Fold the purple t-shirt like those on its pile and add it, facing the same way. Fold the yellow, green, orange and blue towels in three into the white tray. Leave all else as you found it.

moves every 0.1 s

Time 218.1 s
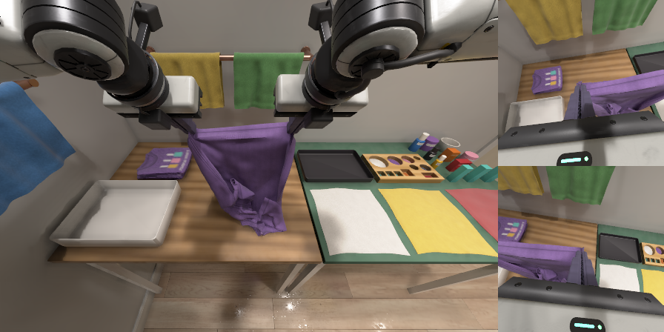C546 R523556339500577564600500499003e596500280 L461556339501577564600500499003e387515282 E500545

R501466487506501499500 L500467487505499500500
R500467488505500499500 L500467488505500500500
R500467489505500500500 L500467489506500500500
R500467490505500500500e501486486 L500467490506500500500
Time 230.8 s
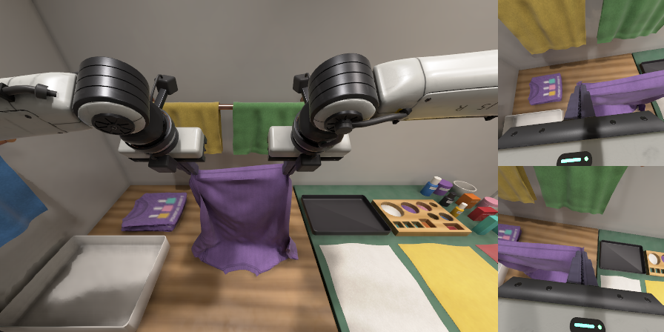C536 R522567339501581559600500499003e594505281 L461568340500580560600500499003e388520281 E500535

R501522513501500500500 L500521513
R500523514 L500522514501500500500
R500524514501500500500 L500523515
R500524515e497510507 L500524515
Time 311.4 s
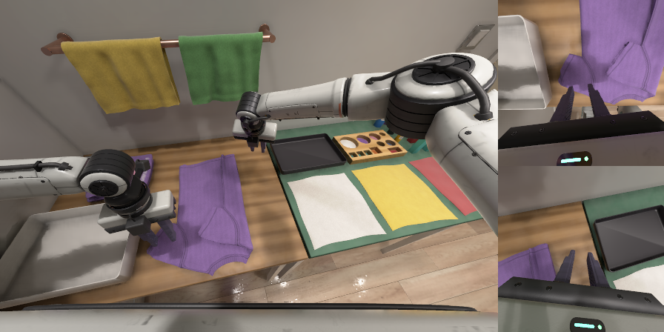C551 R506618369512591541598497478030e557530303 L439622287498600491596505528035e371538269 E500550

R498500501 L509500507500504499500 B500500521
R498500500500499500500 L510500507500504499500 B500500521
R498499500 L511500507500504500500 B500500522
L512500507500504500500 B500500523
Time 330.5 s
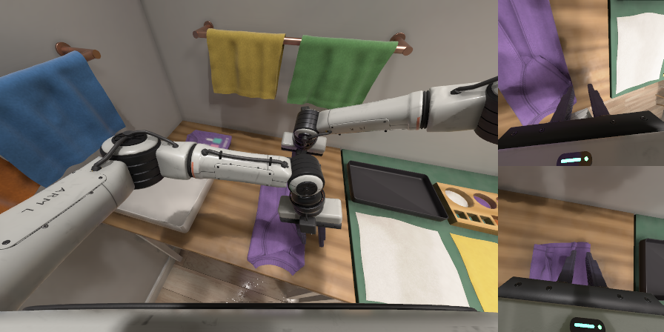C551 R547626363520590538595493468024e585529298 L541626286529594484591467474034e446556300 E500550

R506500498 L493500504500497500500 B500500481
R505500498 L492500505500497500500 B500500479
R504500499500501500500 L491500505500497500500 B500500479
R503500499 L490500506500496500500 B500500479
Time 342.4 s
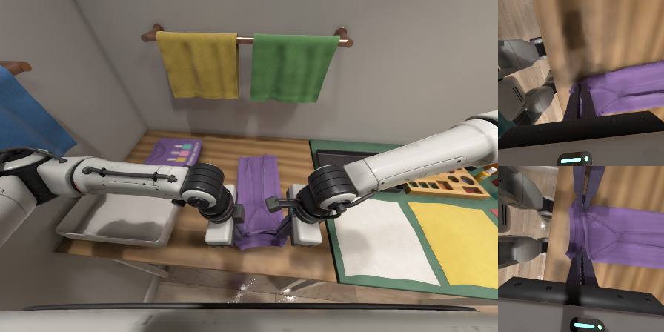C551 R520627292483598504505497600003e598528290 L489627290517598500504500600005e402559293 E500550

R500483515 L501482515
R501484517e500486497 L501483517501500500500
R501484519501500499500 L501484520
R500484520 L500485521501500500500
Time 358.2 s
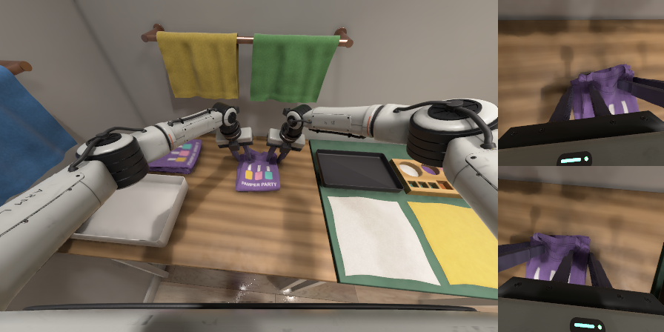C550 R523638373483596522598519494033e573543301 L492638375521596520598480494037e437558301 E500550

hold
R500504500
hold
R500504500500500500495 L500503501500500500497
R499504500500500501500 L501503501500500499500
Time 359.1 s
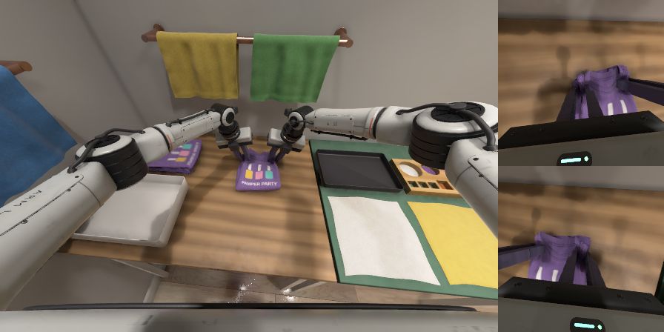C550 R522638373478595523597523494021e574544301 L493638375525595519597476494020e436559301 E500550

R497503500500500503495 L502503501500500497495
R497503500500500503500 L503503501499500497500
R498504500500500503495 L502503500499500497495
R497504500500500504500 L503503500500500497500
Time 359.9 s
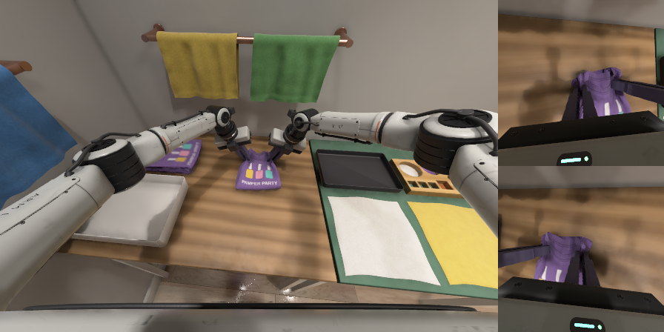C550 R520638374469592524594533494008e578546300 L495638376534592518594467494007e434560301 E500550

R497504500500500503500 L503503500500500496500
R498504499500500504500 L502503499499500496500
R498504499500500504500 L501503500499500497500
R499504499500499503500 L501503500499500497500
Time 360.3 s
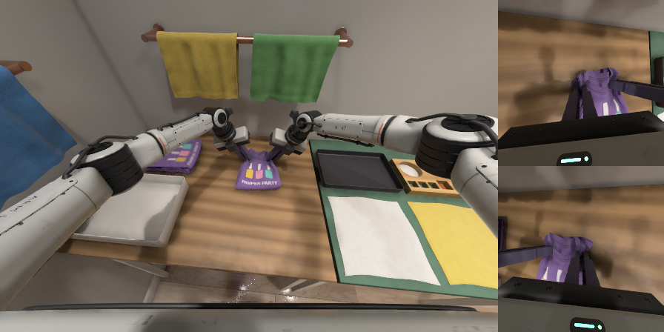C550 R519638374464590524592538494007e580548299 L496638375539590518592462494007e432562300 E500550

R499504499500499503500 L501504500500500497500
L500504500500500498500
R499505499
hold
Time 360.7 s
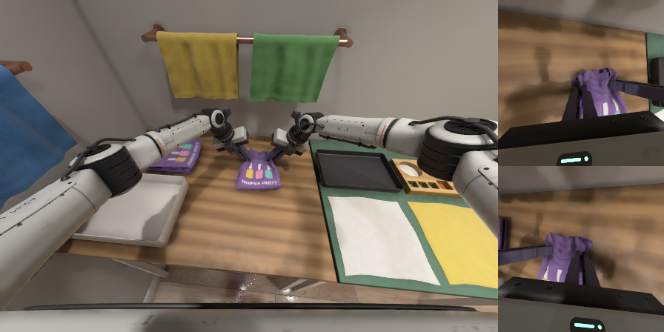C550 R519638374462589524591541495007e581549298 L496638376542589518591459494007e431563300 E500550

hold
L501504500
L501505500
hold
L500504500
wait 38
R499499499500500500500 L500499500
R499493499501500499500 L500493500501499500500
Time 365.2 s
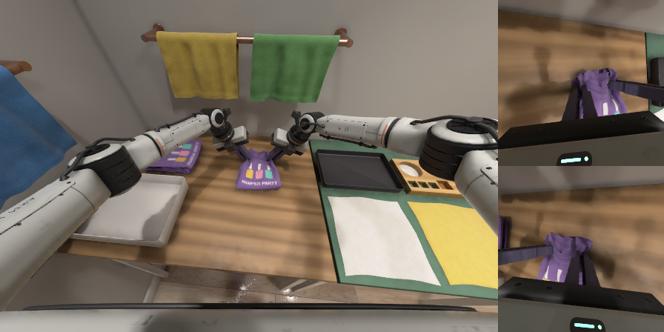C551 R519637373462589525591540495007e581548298 L496637375542589518591459495007e431562299 E500550

R498489500 L499489499502498500500
R499487500502500499500 L497487499502498499500
R499487501503499498500 L497488499502496499500
R497489501503497498500 L496490499502494499500
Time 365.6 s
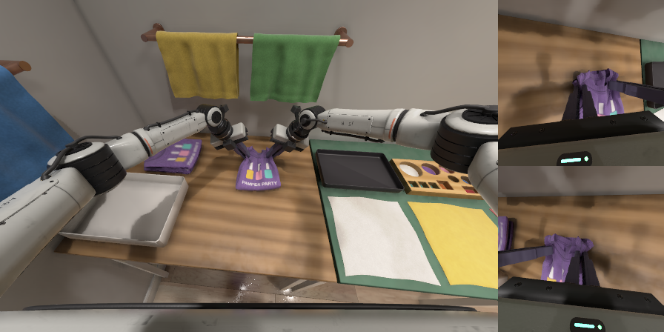C551 R518632374464589528592538497007e583544298 L495632375541588523591458498007e424561299 E500550

R495491501504494498500 L494491498501493499500
R494492502505493498500 L493492497501492499500
R492492503505494497500 L493493497501492499500
R490493503504494497500 L491493497501492499500
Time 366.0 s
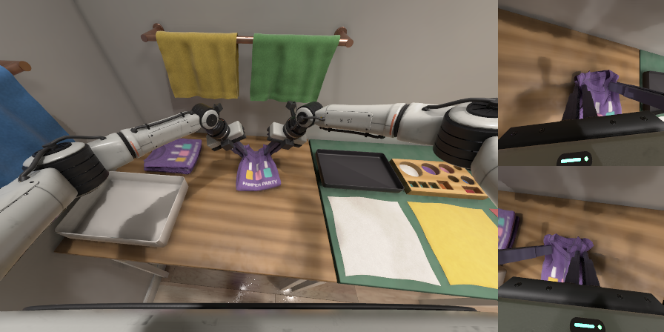C551 R515628374465589530594534509007e582541299 L491628373539587530590457508007e416560298 E500550

R489495504504494498500 L490494497501492499500
R489496504505494498500 L490496497500493499500
R489498504504495498500 L491498497500494499500e489497497
R490499504503496498500 L492499497501494499500e489496497
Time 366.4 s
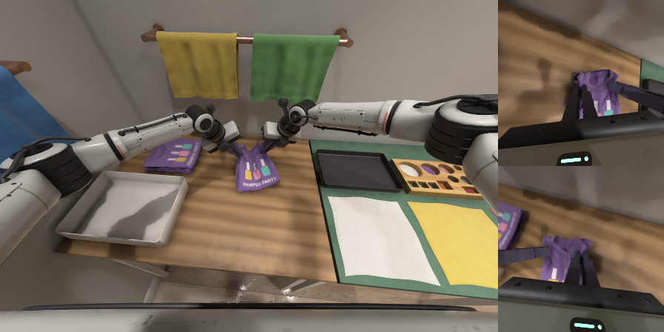C551 R511627376465588533594530518007e579540300 L487627372537586535588456517007e410559296 E500550

R494500502 L495499498
R498500500501499500500 L499500499500499499500
hold
hold
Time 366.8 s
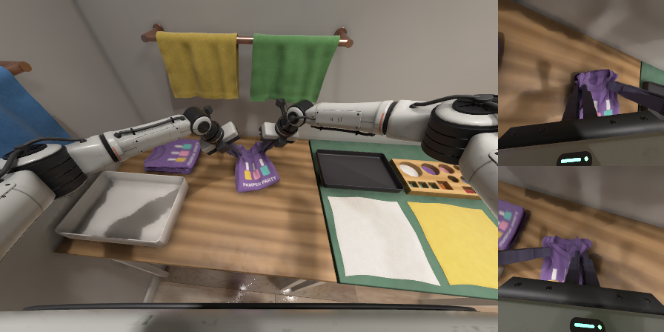C551 R509627377465588533593529520007e578540300 L486627372537586536587455519007e408559295 E500550

hold
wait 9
R497499501501498499500 L497499499500497500500
R493499502503495499500 L494499498500495500500
R491498503504494499500 L492498497500494499500
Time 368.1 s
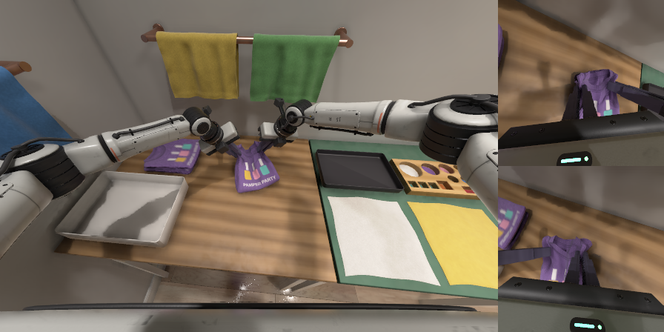C551 R508626377465587534593528524007e577541300 L485626371535586538586455522007e407559295 E500550

R491499503503494498500 L492499497500493499500
R490499503504494498500 L491499497500493499500
R490499503504493498500 L491499496500493499500
R490498503504493498500 L491498497500492499500
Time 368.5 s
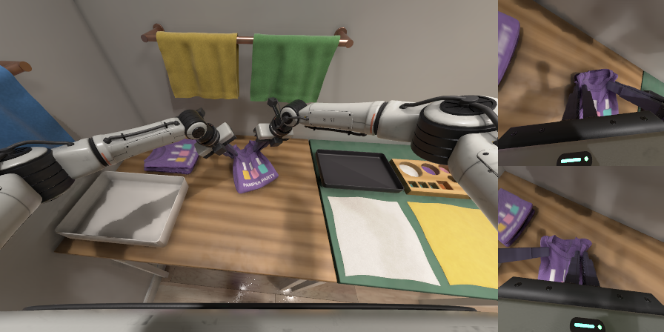C551 R504626378464586535591524535007e574541301 L481626370533585541583453531007e403559293 E500550

R489498503504493499500 L491498497500492498500
R488498503505492499500 L490499497500492498500
R488498504505492498500 L491499497500491499500
R488498504505492498500 L491498497500491499500
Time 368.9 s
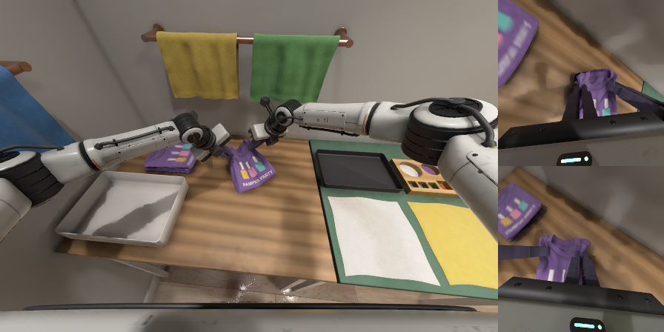C551 R499625380462585537586519547007e571543302 L477625368529584546577451541007e400559291 E500550

R487499503505492498500 L490498497500492499500
R487499503505492499500 L490499497500492499500
R487499503505492499500 L491499497500491499500
R487499504505492499500 L491499497500491499500
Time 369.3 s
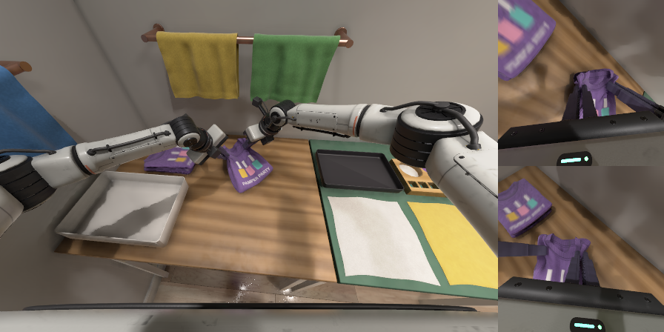C551 R493625381459583538580513558007e567544302 L473624367524584549570450551007e397560289 E500550

R486498504505492499500 L491499497501492499500
R486499503505492498500 L490499497501492499500
R487499503506492498500 L490499497500492499500
R486498503506491499500 L491498498500492499500
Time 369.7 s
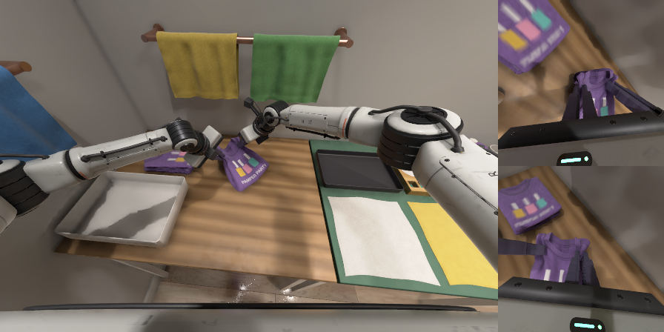C551 R487624383456581539572506569007e563546302 L469624366519583553562448559007e394561287 E500550

R486498504505492499500 L491499498500492499500
R485499503505492499500 L491499498500492499500
R485499502505492499500 L490499498501492499500
R486498503505493499500 L490498499501492499500
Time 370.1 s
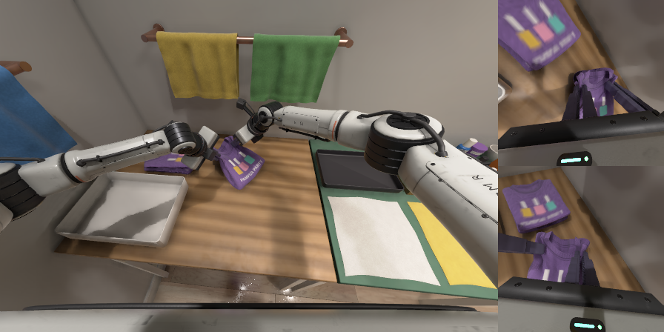C551 R480624384452579539563499578007e558549302 L464623365514582555554447566007e393561286 E500550

R485498502505493500500 L490498499501493499500
R485498502505493500500 L490498499501493500500
R486498503505494499500 L491499499500493500500
R486498503505494499500 L491498499500494500500
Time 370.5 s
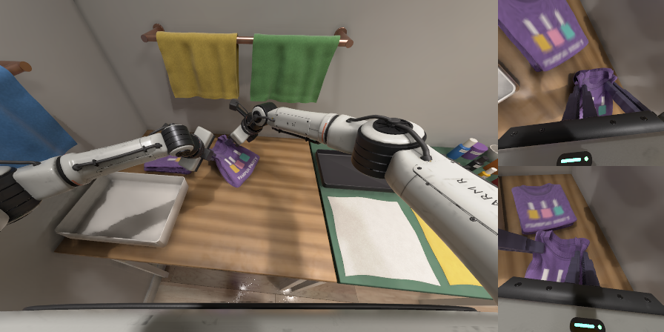C551 R474623385449576540554492584007e553551302 L460622365508581558546446570007e392562285 E500550

R486499502504494500500 L491498499501494499500
R487498502504494500500 L491499499501494499500
R489498501504495500500 L492499500501495500500
R493499500502497500500 L496499500500497500500
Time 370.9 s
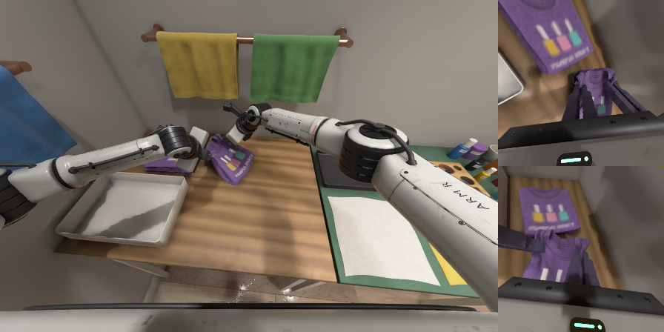C551 R468622386446574540547487588007e548553301 L456622364504580559539444573007e391562284 E500550

hold
hold
hold
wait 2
R501500501
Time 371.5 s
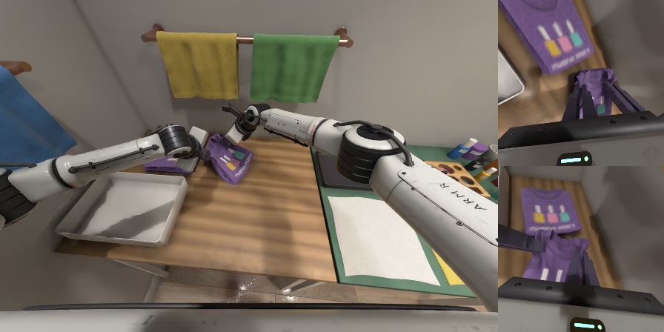C551 R468622386445574540546487588007e548554301 L456622364503581559539445574007e391562284 E500550

L501500500 B500500501
R501500500 L502500500 B500500503
R502500500 L502500501 B500500505
R504500501500501500500 L502500501500501500500 B500500506
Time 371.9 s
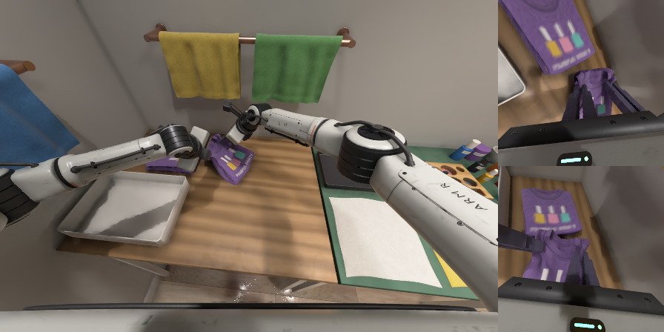C551 R468622386445574540546487588007e548554301 L457622365503581559539445574007e391562285 E500550

R505500501 L504500501 B500500507
R508500501500501500500 L506500501500501500500e502497503 B500500509
R509500501500501500500 L507500502500501500500 B500500510
R510499501500502500500 L508500502500502500500 B500500511
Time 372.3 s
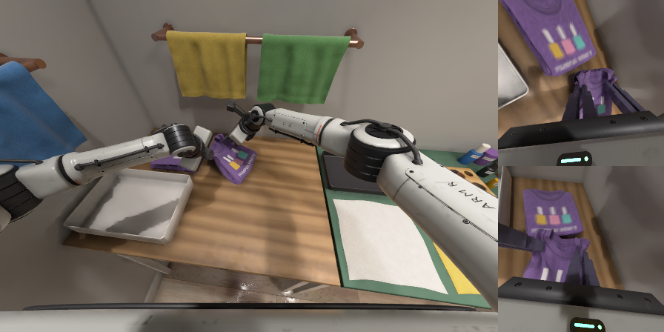C551 R471622387446574541548487587007e551553301 L459622365504581559540445573007e392561286 E500550

R512499502 L511499502 B500500513
R513500502500502500500 L512499503500502500500 B500500514
R514500502500502500500 L513500503500503500500 B500500515
R516500502500503500500 L514500503500503499500 B500500517
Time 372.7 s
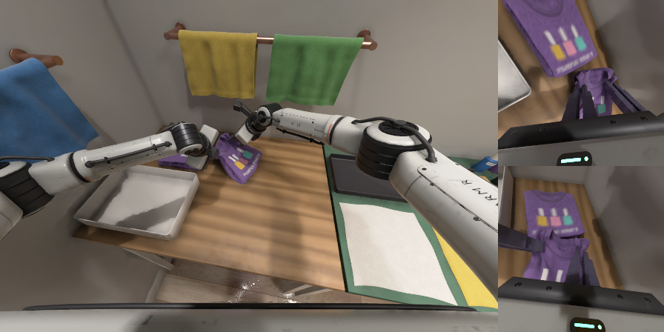C551 R478622388448574543551487585007e557552301 L465622366507581558543445571007e396562289 E500550

R518500502500503500500 L515500503500502499500 B500500518
R519500501500503500500 L517500503500503500500 B500500518
R521500501500503499500 L518500503500504500500 B500500519
R522500502500503500500 L520500503501504500500 B500500520
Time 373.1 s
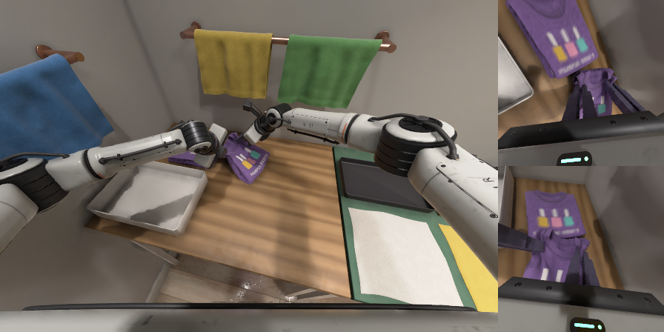C551 R487622388450574545555487582007e565550301 L473622368510581558547445569007e401562291 E500550

R522500501500503500500 L519500503501503500500 B500500521
R524500500500504500500 L521500503500503500500 B500500522
R524499500500504500500 L522499503500504500500 B500500522
R525500500500504500500e517490498 L523499502500504500500 B500500523
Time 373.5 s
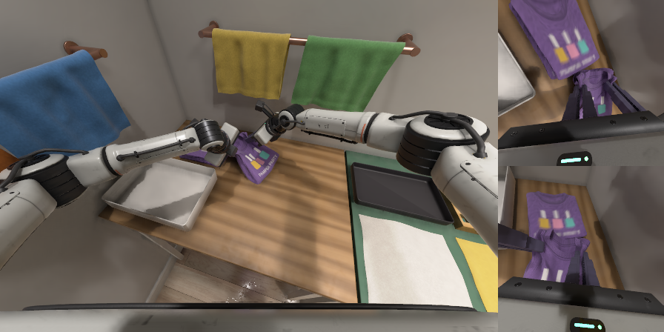C551 R497622388453574548560487579007e574548300 L482622369513581558551445566007e408563294 E500550

R526500500500504500500e518491497 L523500502500504499500 B500500523
R527500499500504500500 L524500501500505499500 B500500523
R528501499499505500500 L525500501500505500500 B500500524
R528499499500505500500 L525499501500504500500 B500500524
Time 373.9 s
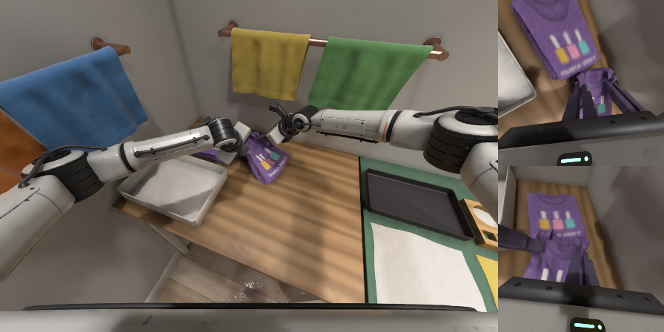C551 R510622388457574552566487574007e582544298 L493621370517581557555444562007e415563297 E500550

R528500497500504499500 L524500500500504500500 B500500524
R528500497500504500500 L525500500500505500500 B500500524
R528500497500505500500 L525500499500505500500 B500500524
R528501496500505500500 L525500498500504499500 B500500523
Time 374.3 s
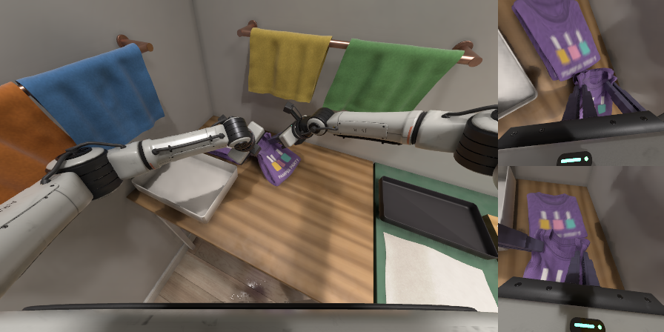C551 R522622387461574555571486569007e590542294 L504621369521581555560445558007e423563299 E500550

R528500495500504500500 L525500498500504499500 B500500523
R528500495499504500500 L525500498500505500500 B500500523
R527500495499504500500 L524500498500505500500 B500500522
R526500494500504500500e515493491 L524500497500504500500e518496503 B500500521
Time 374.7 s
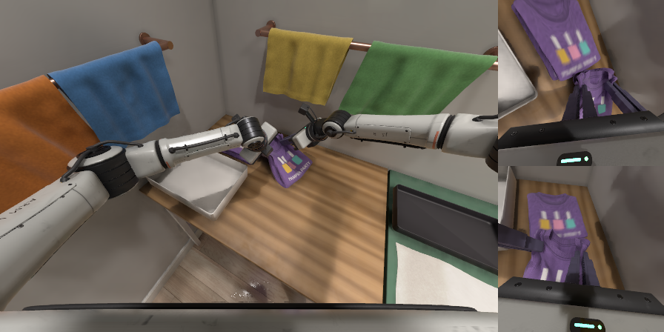C551 R535622384464574557575487564007e599541290 L516622368525581553564445554007e431563300 E500550

R525500493500504500500 L524499497500504500500 B500500521
R524500494500504500500 L523499497500504500500 B500500521
R524500494500504499500 L521500496500504500500 B500500520
R523500493500504499500 L521500496501504499500 B500500518
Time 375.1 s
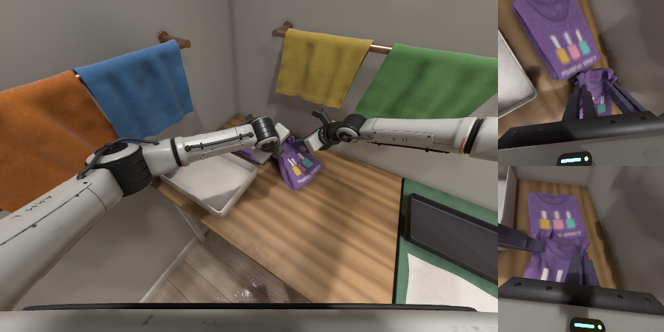C551 R544622382468574559579487560007e604539286 L524622367528581552567445550007e438562300 E500550

R522500493500504500500 L520500496500504499500 B500500517
R522501493500504500500 L519500495500504500500 B500500516
R520501493500503500500 L518499496500503500500 B500500515
R518500494500503500500e509497492 L517500496500503500500 B500500514
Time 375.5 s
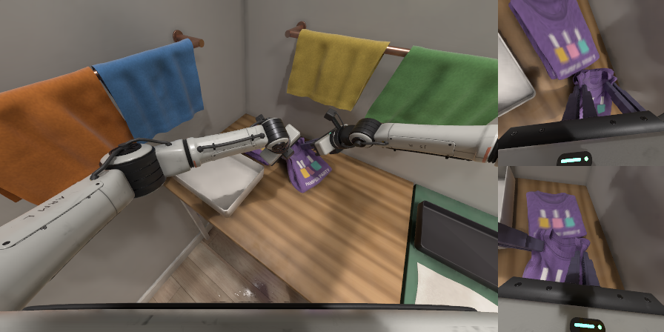C551 R555622378472574561583486555007e611538281 L534621365532581550570445545007e444562299 E500550

R516500494500503500500 L516499496500503500500 B500500513
R515500494500503500500 L514500496500502500500 B500500512
R514499495500502500500 L513500496500502500500 B500500510
R514500495500502500500 L512500497500502500500 B500500509
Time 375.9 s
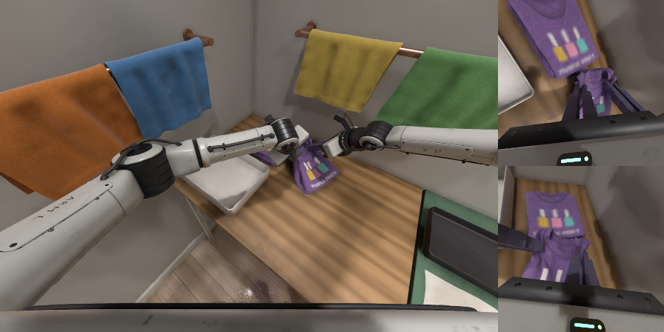C551 R562621376474574562585487551007e614537277 L540621363533581549572445543007e450562299 E500550

R512500495500502500500 L511500497500502500500 B500500507
R510500496500502500500 L509500497500502500500 B500500506
R508500497 L508500497 B500500505
R506500497500501500500 L506500498500501499500
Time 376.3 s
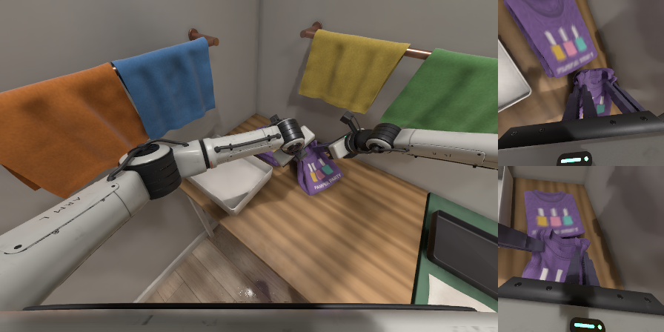C551 R566621374476574563586487549007e617538274 L544621362535581548573445541007e453561298 E500550

R505500497 L505500498
R505500498500501500500 L504500498500501500500
L503500499
R501500500
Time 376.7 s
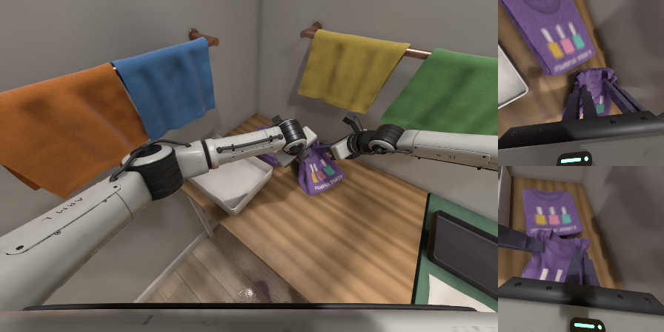C551 R567621373476574563587487548007e618538273 L546621361535581547573444540007e454561298 E500550

hold
hold
R500500500 L500500500
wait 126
R500499500e501502499 L500499500e499502501
Re502504498 Le499504502
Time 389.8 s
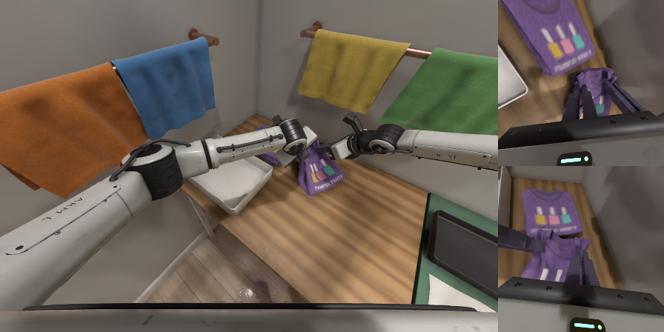C551 R568621373476574563587487548007e618537273 L546620361535581548573444540007e454561298 E500550

Re502506497 Le498506502
Re502508497 Le498508503
Re503510496 Le498509503
Re503510496 Le499509503
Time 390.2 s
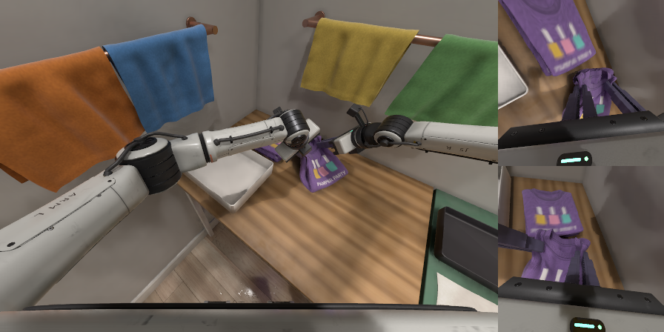C551 R567614373476574563587487548007e619534271 L546614361535580548573444540007e453558299 E500550

Re502509497 Le499508502
Re502509497 L500500500e499507502
R500500500 Le500506501
L500501500
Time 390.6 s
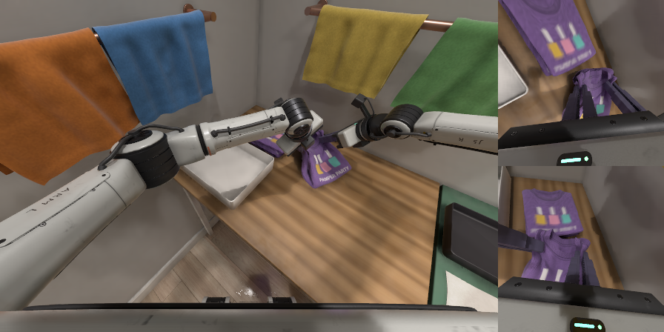C551 R568608373476574563587487548007e620532270 L546608361535581548573444540007e453555300 E500550

hold
hold
hold
L500500500
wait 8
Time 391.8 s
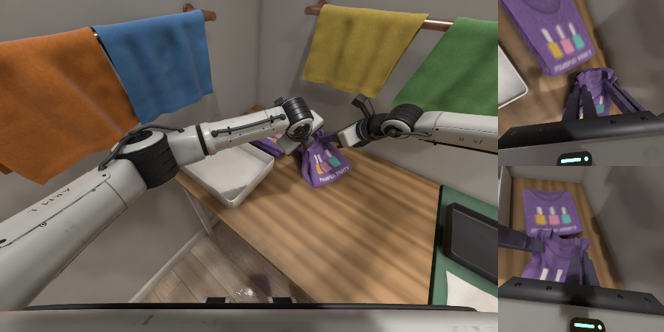C551 R568608373476574563587487548007e620532270 L546608361535581548573444540007e453555300 E500550

R498498503501497499500 L499498501500498500500
R496495506502495499500 L498495502500495500500
R494493508503494499500 L497494503500494500500
R493493508503494498500 L496494503500494500500
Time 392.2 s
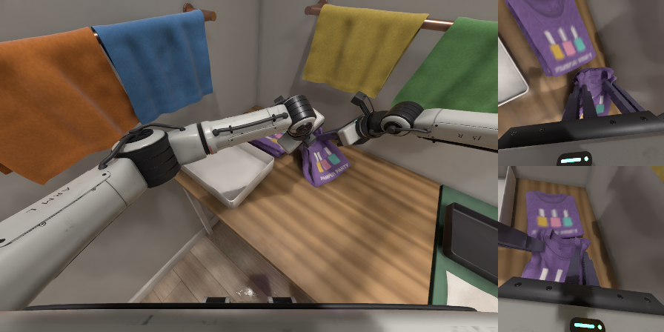C551 R566606376473572564583484553007e619532271 L545606362533580550571444544007e454554300 E500550

R493494509503494498500 L495494504500493499500
R492494510503493498500 L495495504500493499500
R490496509503493498500 L494496505499493500500
R488497509503493499500 L493496506499493500500
